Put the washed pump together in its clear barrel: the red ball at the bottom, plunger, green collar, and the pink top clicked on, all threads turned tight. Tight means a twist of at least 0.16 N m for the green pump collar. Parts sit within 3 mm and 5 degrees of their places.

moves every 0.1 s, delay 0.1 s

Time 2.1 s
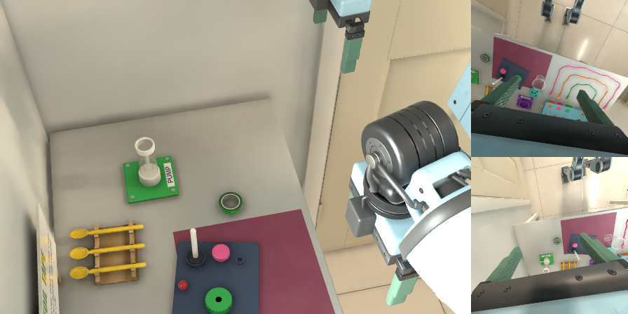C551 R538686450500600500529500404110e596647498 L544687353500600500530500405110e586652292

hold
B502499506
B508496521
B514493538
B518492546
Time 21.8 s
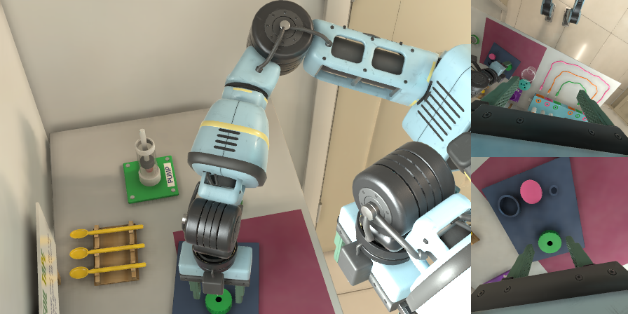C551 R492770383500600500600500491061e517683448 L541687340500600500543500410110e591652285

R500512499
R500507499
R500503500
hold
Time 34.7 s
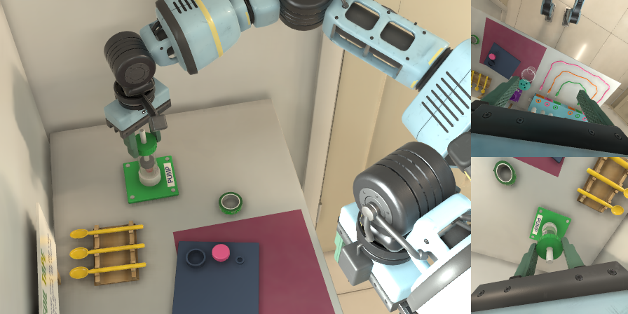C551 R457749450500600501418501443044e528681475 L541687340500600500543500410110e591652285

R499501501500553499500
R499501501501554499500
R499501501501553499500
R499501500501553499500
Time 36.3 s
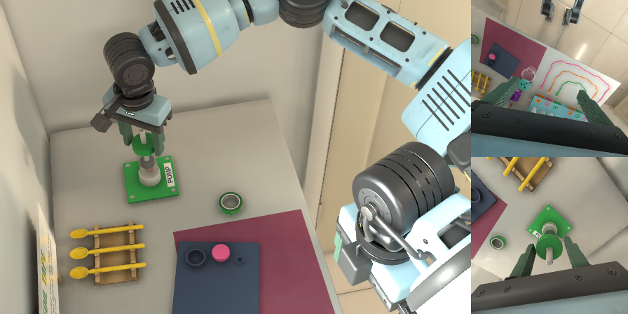C551 R457750450501600501402501520054e528680474 L541686340500600500543500410110e591652285

R500500500500444500500
R500500499500444501500
R500500500500445501500
R500500500499445500500
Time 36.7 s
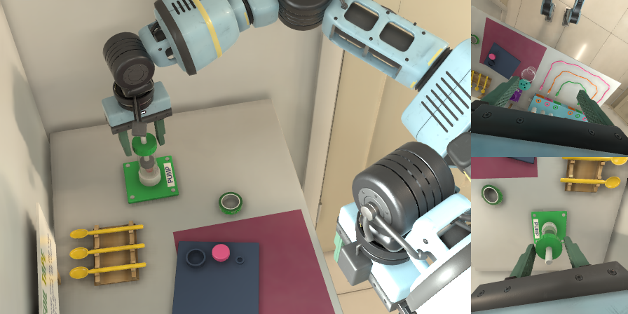C551 R457750450500600501419501441054e528681475 L541687340500600500543500410110e591652285

R500500500500445500500
R500500500500445500500
R500500500500445500500
R500500501499445500500
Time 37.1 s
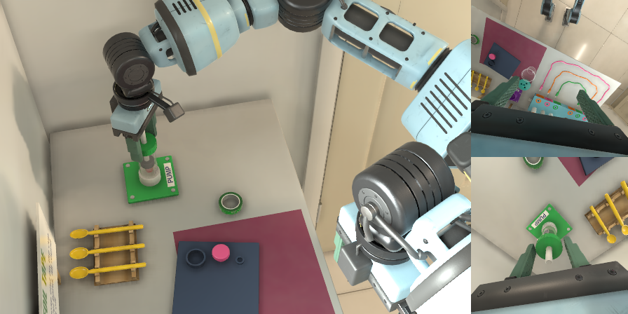C551 R457750450501600501488501401054e528682475 L541687340500600500543500410110e591652285

R500500501499445501500
R500500500500444501500
R500500499500445500500
R500500500500445500500
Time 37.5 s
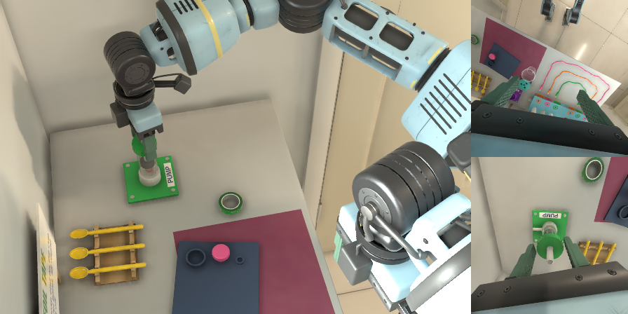C551 R457750450501600501565500424054e528684476 L541687340500600500543500410110e591652285

R500500500500445501500
R500500500500444501500
R500500500500444500500e499506501
R500500500500445500500
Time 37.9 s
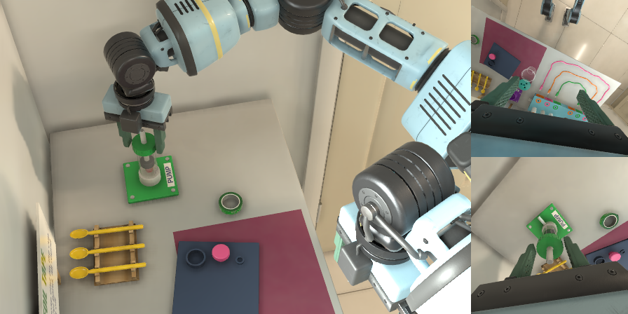C551 R457750450500600501600500497054e528685477 L541686340500600500543500410110e591652285

R500500501499445500500
R500500500499445500500
R500500500500445501500
R500500500500446501500
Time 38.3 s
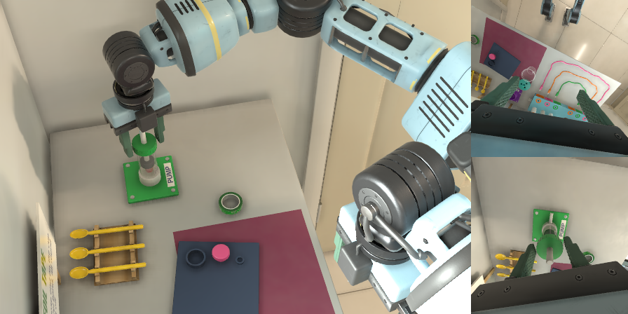C551 R457750450501600501571499571054e528686477 L541687340500600500543500410110e591652285

R500500500500456500500
R500500500500469500481
R500500500500490500500
R500500500500512500500
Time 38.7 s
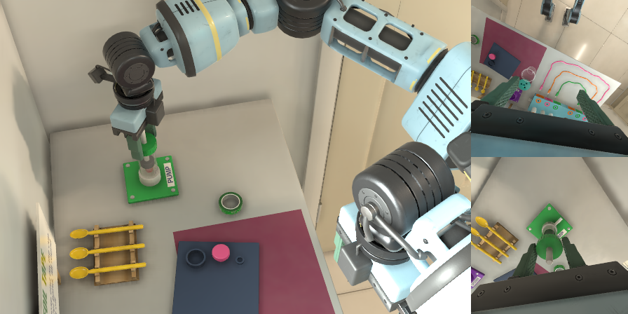C551 R457750450501600501533499594044e528686477 L540687340500600500543500410110e591652285

R500500500500532500500
R500500500500546500500
R500500500500552500500e499500500
R500500500500553499500
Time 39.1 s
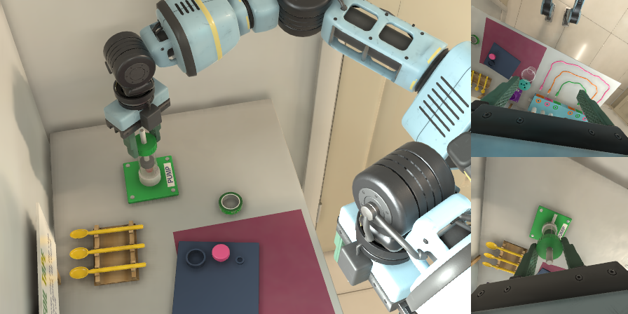C551 R457750450500600501581499559044e528686477 L541687340500600500543500410110e591652285

R500500500500553499500
R500500500500553499500
R499501500500553499500
R499501500500554499500
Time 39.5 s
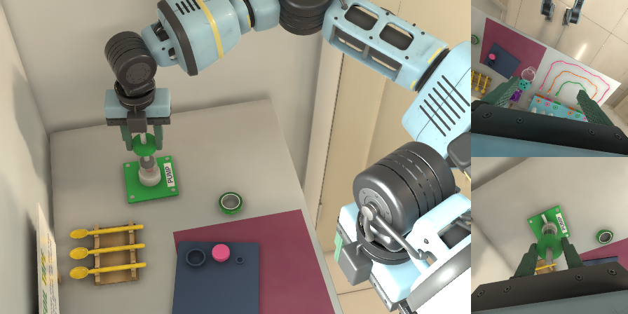C551 R457750450500600501599500484044e528685477 L541686340500600500543500410110e591652285

R499501500500554499500e498500498
R499501500500553498500
R499501500500553498500
R499501500500553499500
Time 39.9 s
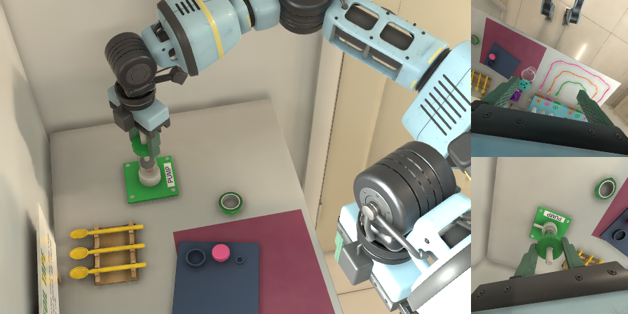C551 R457750450500600501558501419044e528684476 L541686340500600500543500410110e591652285

R499501500500554499500
R499501500500554499500
R499501500500553500500
R499501500500553500500
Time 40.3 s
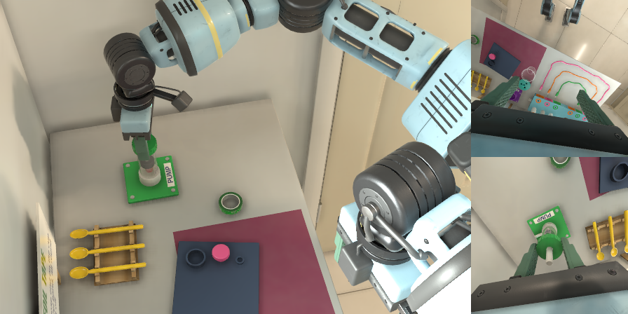C551 R457750450501600501483501402044e528682476 L541687340500600500543500410110e591652285

R499501500500553500500e500500500
R499501500500553500500
R499501500500553499500
R499501501500554499500
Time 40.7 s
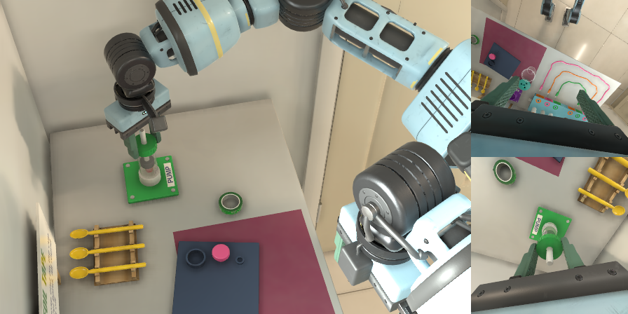C551 R457750450501600501418501443044e528682475 L541686340500600500543500410110e591652285

R499501501500554499500
R499501501501553499500
R499501500501553499500
R499501500501554499500
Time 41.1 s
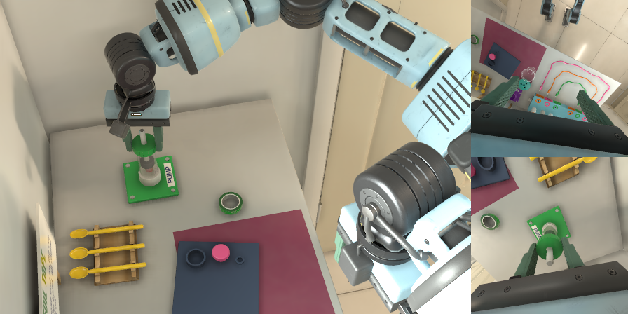C551 R457750450500600501402500519044e528680474 L541686340500600500543500410110e591652285

R500501500500553498500
R500501500500549499500
R500501500500531499500
R500501500500512499500
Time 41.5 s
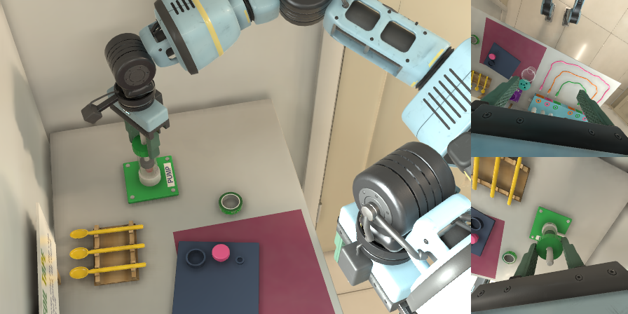C551 R457750450500600501434499575044e528678473 L541687340500600500543500410110e591652285

hold
hold
R500501500500492499510
R500501500500482499500
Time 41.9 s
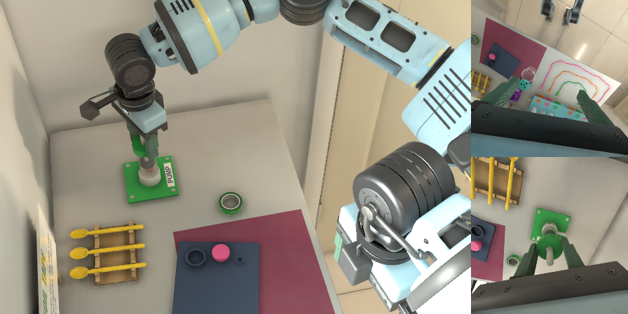C551 R457750450500600501432499573048e528678473 L541687340500600500543500410110e591652285

R500501500499466499500
R500500500499452500500
R500500501500446500500
R500499500500445501500
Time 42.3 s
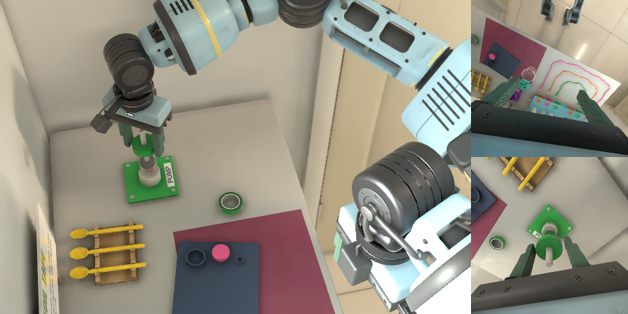C551 R457750450501600501402501519054e528679474 L541687340500600500543500410110e591652285

R500500500499445500500
R501500500499445500500
R500500501500445501500
R500500500500445501500
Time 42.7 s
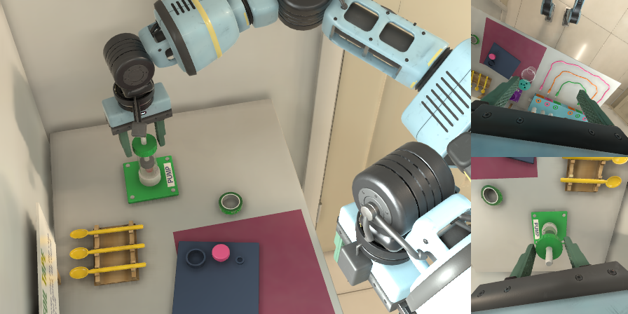C551 R457750451500600501419501441054e528681475 L540687340500600500543500410110e591652285

R500500500500445500500
R500500500500445500500e499507502
R500500500499445500500
R500500501499444500500
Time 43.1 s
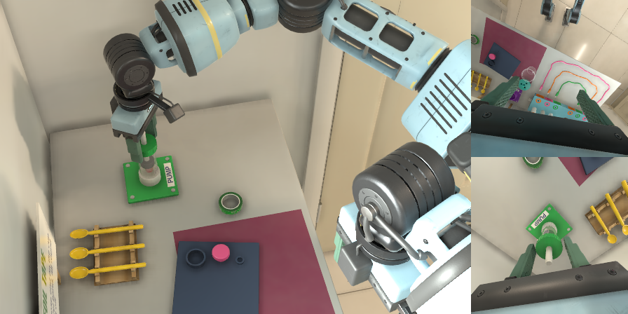C551 R457751450501600501488501401054e528683476 L540687340500600500543500410110e591652285

R499500500500445501500
R500500500500445501500
R500500500500445500500
R500500500500445500500
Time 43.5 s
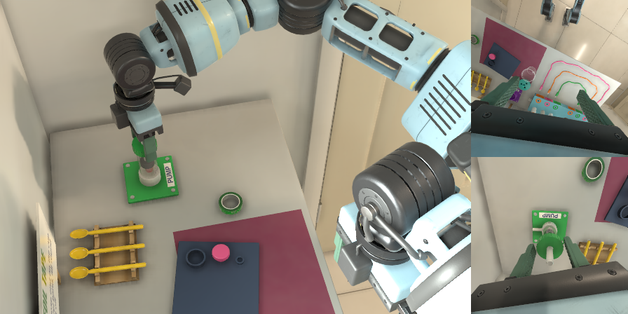C551 R457750450501600501565500424054e528684476 L541687340500600500543500410110e591652285

R500500500500444500500
R500500500499445501500
R500500500499445501500
R500500500500445500500
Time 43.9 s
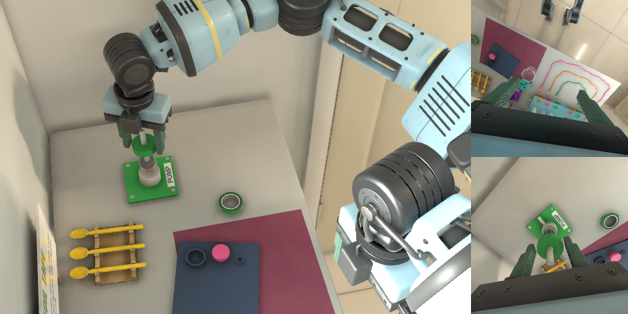C551 R457751450500600500600500496054e528685477 L541687340500600500543500410110e591652285

R500500500500445500500
R500500500500444501500
R500500500500445501500e501506503
R500500500500447500500
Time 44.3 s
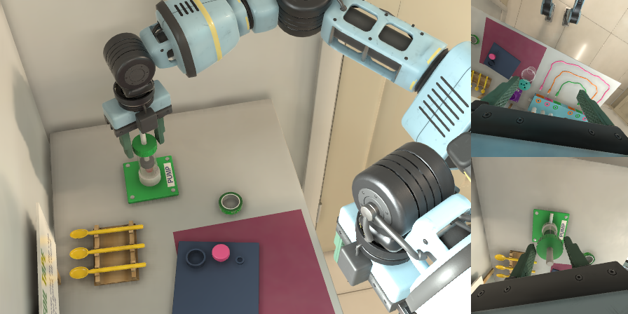C551 R457750450500600501571499571054e528687477 L541687340500600500543500410110e591652285

R500500500500456500500
R500500500499469500481
R500500500499490500500
R500500500500511500500
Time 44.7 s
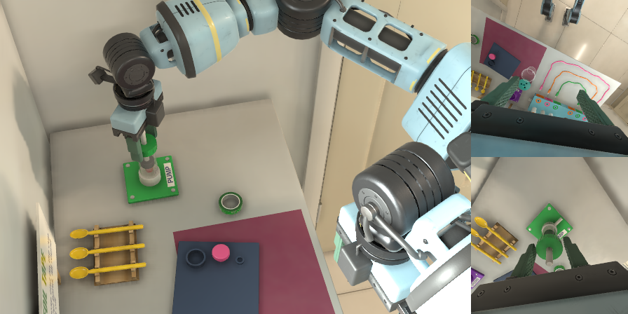C551 R457751450501600500533499594044e528687477 L541687340500600500543500410110e591652285

R500500500501531500500
R500500500501545500500
R500500500501550500500
R500500500501551499500
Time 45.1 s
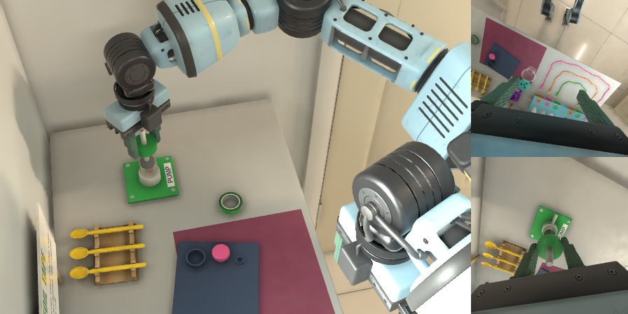C551 R457751450500600500580500561044e528686477 L541687340500600500543500410110e591652285

R500500500501551499500
R500500500501551499500
R499500500501551499500
R499500500500551498500e498500497
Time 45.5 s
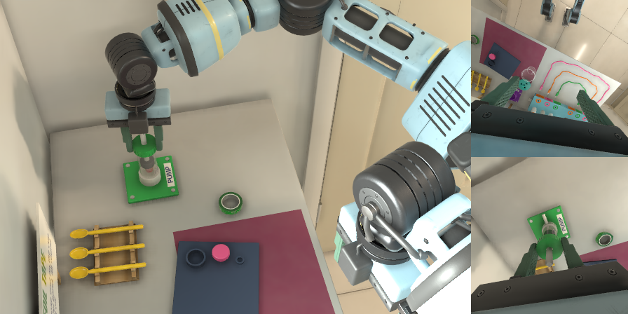C551 R457751450500600501599501489044e528685477 L541686340500600500543500410110e591652285

R499500500500551498500
R499500500500551499500
R499500500500552499500
R499500500500551499500
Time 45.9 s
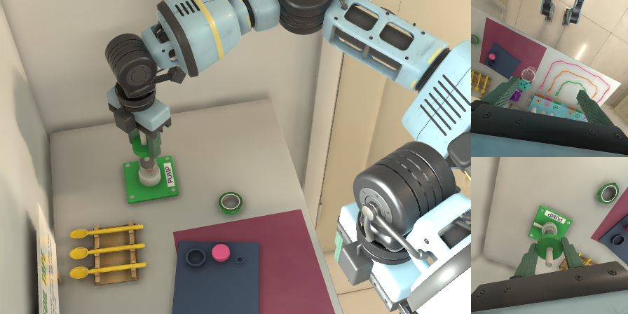C551 R457751450500600501564501423044e528684477 L541686340500600500543500410110e591652285

R499500500500551499500
R499500500500552499500
R499500500500552499500e499500498
R499500500500551499500
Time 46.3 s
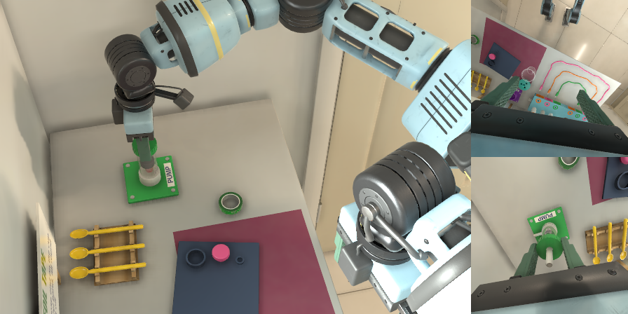C551 R457751450501600501494502400044e528683476 L541687340500600500543500410110e591652285

R499500500500551500500
R499500500500551500500
R499501500500551500500
R499501501500552500500
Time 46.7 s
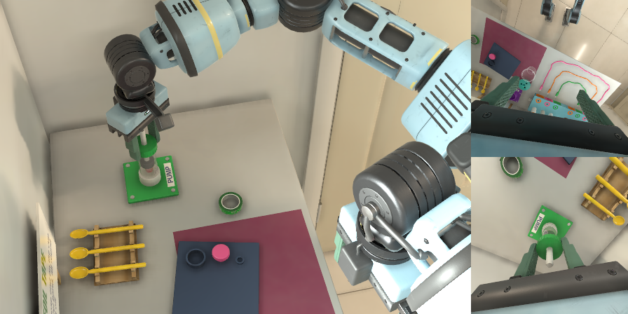C551 R457751450501600501427501432044e528682475 L541686340500600500543500410110e591652285

R499501501500552499500
R499501500500550499500
R499500500501532500500
R499500500501513500500
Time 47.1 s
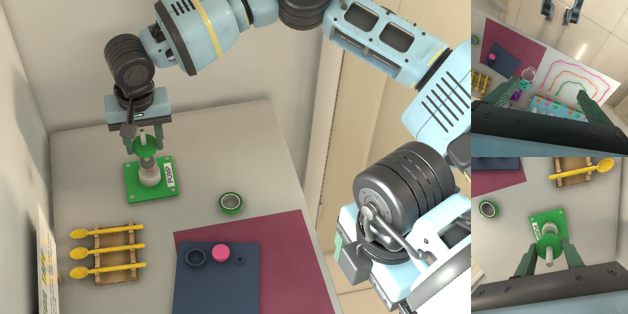C551 R457751451501600501401501488045e528680474 L541686340500600500543500410110e591652285

hold
hold
R500500499500501500512
hold
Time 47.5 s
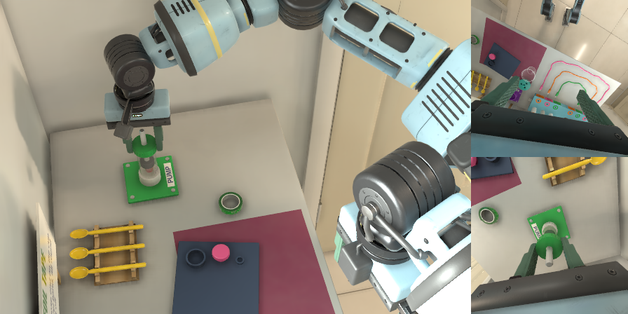C551 R457751451501600501400501490044e528680474 L541687340500600500543500410110e591652285

hold
R500500500500500500500
hold
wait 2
R500495500
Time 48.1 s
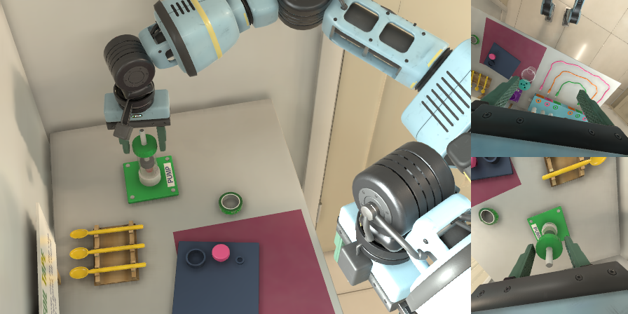C551 R457751450501600501400501491056e528680474 L541687340500600500543500410110e591652285

R500488499500499500500
R503479496500497500500
R506473492500494500492
R512473486500489500500
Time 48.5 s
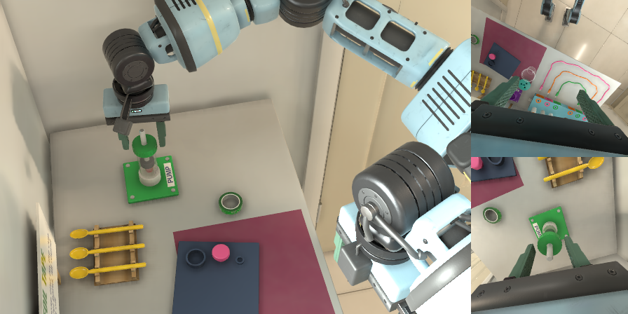C551 R458745449501600501401501488055e529677475 L540687340500600500543500410110e591652285

R517478479500485500500e506493506
R519486476500483500500
R520493476499482500500
R520498476499483500500
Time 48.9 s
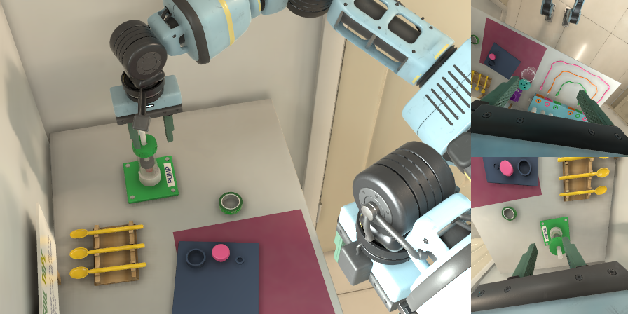C551 R465736440500600501406501466048e532675478 L541687340500600500543500410110e591652285

R520500475500483500500
R519503475500482500500
R519505475500482500500
R520506476500482500500
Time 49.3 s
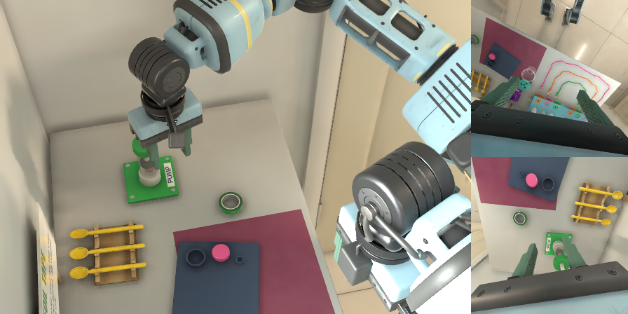C551 R473737430500600501418501442048e532673478 L541687340500600500543500410110e591652285

R520508475499482500500
R519511475499483500500
R520514476500483499500
R520518476500483500500
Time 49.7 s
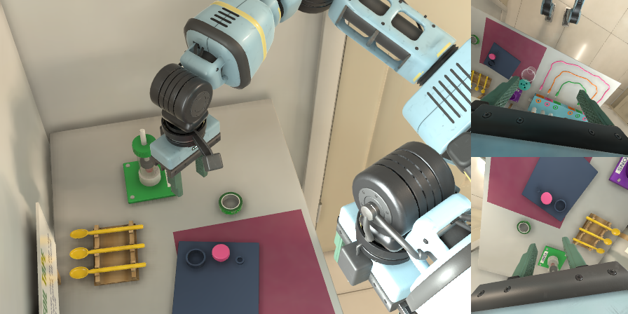C551 R482741419500600500436500423048e531673476 L541687340500600500543500410110e591652285

R519523476499483500500
R518531477499484500500e490509490
R516539480500485500500e488512488
R511540486500490500500e489513489
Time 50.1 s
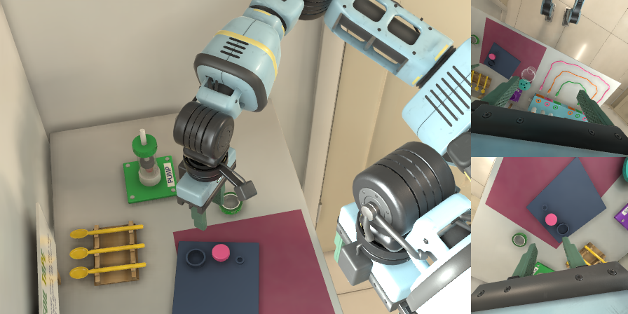C551 R490753409500600500458500409048e527676471 L541686340500600500543500410110e591652285

R506535492499495500500
R503525496499498500500
R501515499
R499507500500500500500
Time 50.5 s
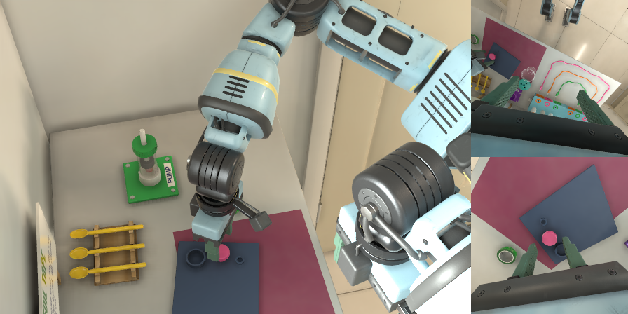C551 R493766406500600500465500406048e525680469 L540686340500600500543500410110e591652285

hold
R500500500
hold
hold
R500503500
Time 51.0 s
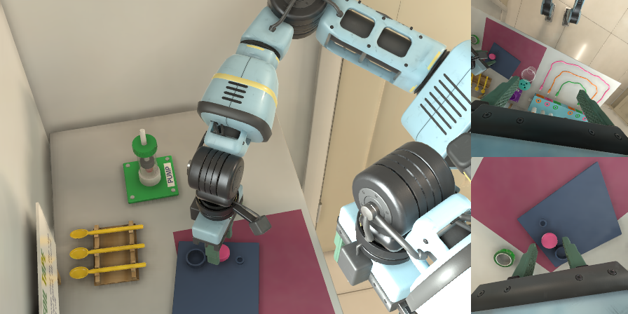C551 R493767406500600500465500406048e524680468 L541687340500600500543500410110e591652285

R500506500
R500510500
R500513500
R501512500
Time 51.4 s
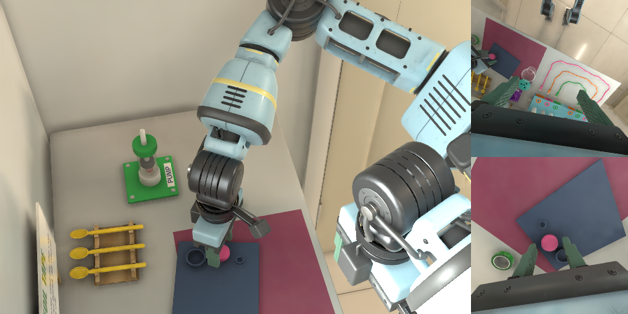C551 R493771406500600500465500406048e524681467 L541687340500600500543500410110e591652285

R501508500
hold
R500501500
R500500500500500500473
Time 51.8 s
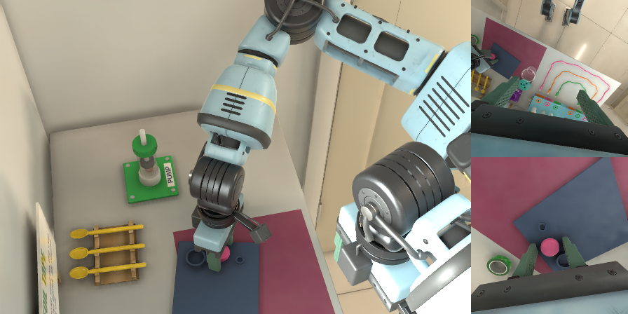C551 R493773406500600500465500406048e523682467 L541687340500600500543500410110e591652285

hold
hold
hold
hold
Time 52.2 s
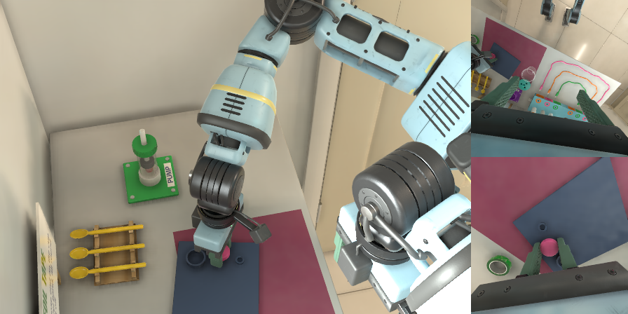C551 R493773406500600500465500406030e523682467 L541687340500600500543500410110e591652285

hold
R500495500500500500490
R500488500
R499477501
R497467504
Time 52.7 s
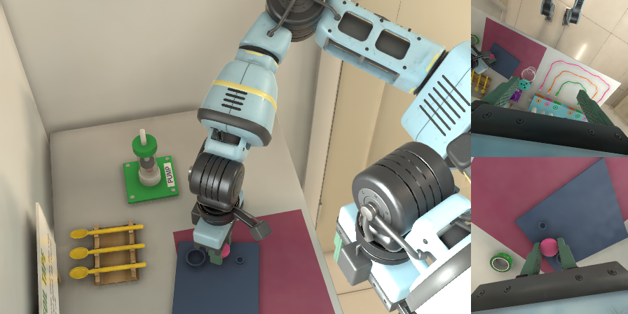C551 R493768406500600500465500406030e524680468 L540687340500600500543500410110e591652285

R493457508
R489453514
R484456521
R479461527e510497514
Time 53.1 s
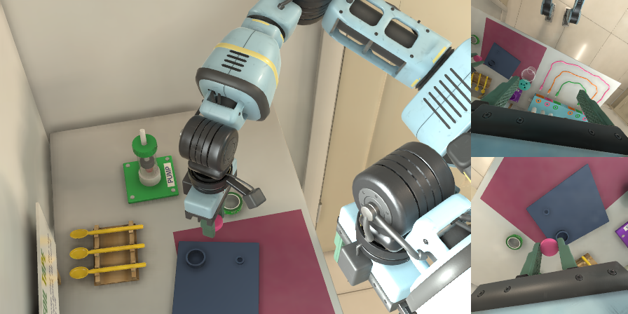C551 R488749412500600500465500406030e530675474 L541687340500600500543500410110e591652285

R474468532
R471476536501500500500
R469483540
R467488541
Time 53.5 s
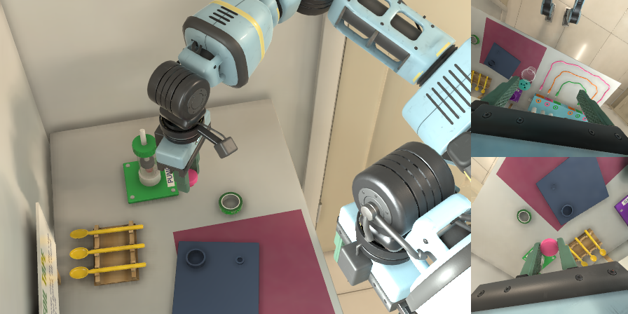C551 R476738427501600500465500406030e532675478 L541687340500600500543500410110e591652285

R466491541
R468493540
R471494536
R475495530
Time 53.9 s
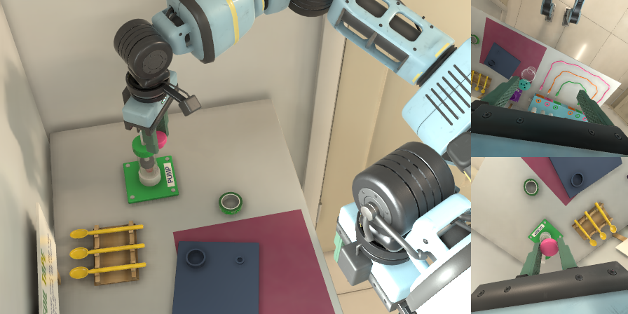C551 R462734444501600500465501406030e531676477 L540687340500600500543500410110e591652285

R483497520
R490500512
R495500505
hold
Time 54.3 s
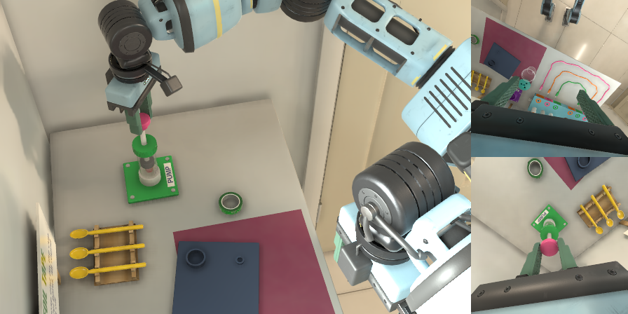C551 R457733450501600501465501406030e530676475 L540687340500600500543500410110e591652285

R500500500
hold
R500501500
R500504500
R500507500501500501500
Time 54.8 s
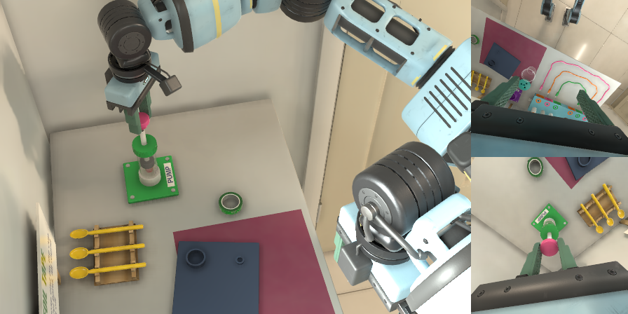C551 R457734450500600501465501406030e529676475 L541687340500600500543500410110e591652285

R500510500
R501511500
R501511500
R500510500
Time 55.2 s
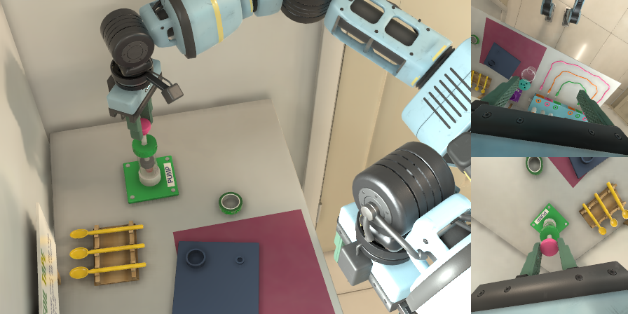C551 R457739450500600502465502406030e530678476 L541687340500600500543500410110e591652285

R500509500
R500510500
R500513501
R500515501
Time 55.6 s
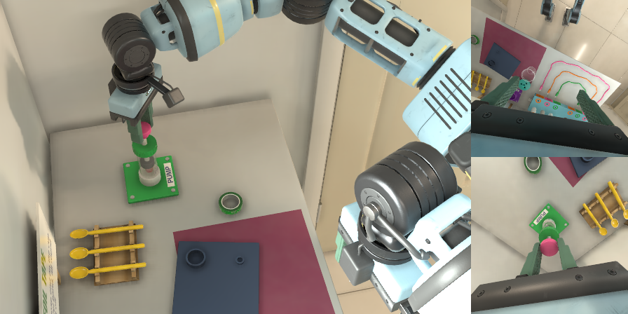C551 R457740450498600502465501406030e529678476 L541686340500600500543501410110e591652285

hold
hold
hold
R501516501
R501518501
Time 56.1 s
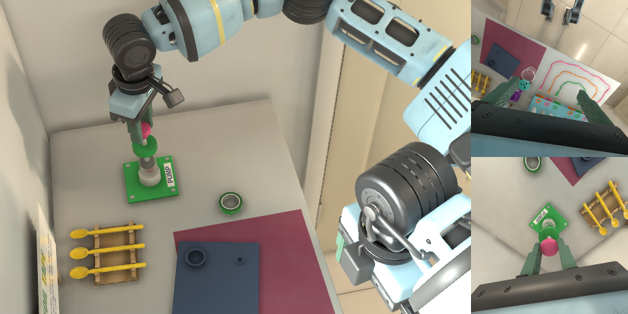C551 R457740450498600502465501406031e529678476 L541686340500600500543501410110e591652285

hold
hold
hold
R501511501
R501507501
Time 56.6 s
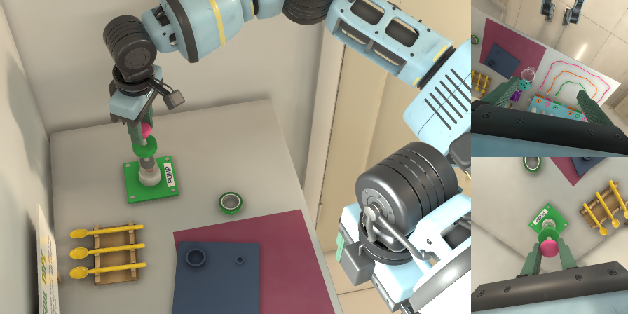C551 R457741450498600502465501406030e529679476 L541686340500600500543501410110e591652285

R501501501
R501495501
R500491501
R500490500
